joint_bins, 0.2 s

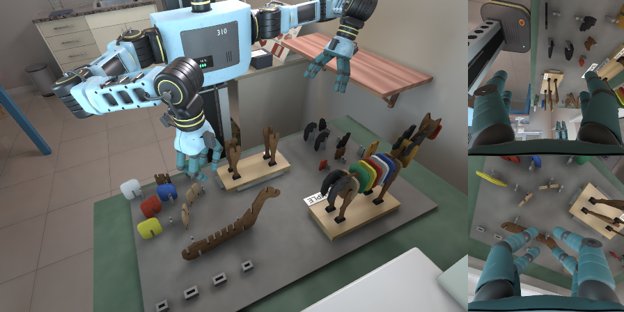R joints 88 40 -75 87 90 -103 -74, 519 -186 1015, -2 3 -100, -52 85 4, 20, tips 19 -18 131, 19 18 131, -19 18 131, -19 -18 131. L joints 94 100 -80 127 -62 87 38, 340 304 1036, 6 -42 -91, 99 14 0, 112, tips 19 66 131, 19 -66 131, -19 -66 131, -19 66 131. Torso joints 678. Base. Camera 922 -252 1419, -69 25 -68, 40 91 -7

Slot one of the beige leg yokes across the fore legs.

120 138 127 137 122 136 155 46 128 128 128 128 128 128 128 128 128 128 128 128 128 128 128 128 128 128 128 255 128 128 128 128 128 128 128 128 128 128 128 128 128 128 128 128
